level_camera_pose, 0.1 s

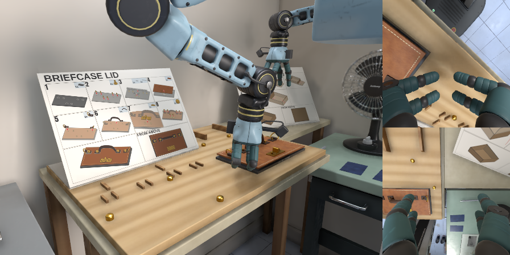R 318 96 994, -1 100 -1, 74 2 67, 112, tips 19 -66 131, 19 66 131, -19 66 131, -19 -66 131. L 121 268 606, -10 99 8, -15 7 -99, 20, tips 19 18 109, 19 -18 109, -19 -18 109, -19 18 109. Base. Camera 314, 0 26 97, 100 1 0
R580524498499600499574502567112t500500500i500500500m500500500r500500500 L530567401490599508485507401020t500500500i500500500m500500500r500500500 B500500500

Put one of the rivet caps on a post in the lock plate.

R580524498499600499574501567112t500499500 L519568387493600505507505400020
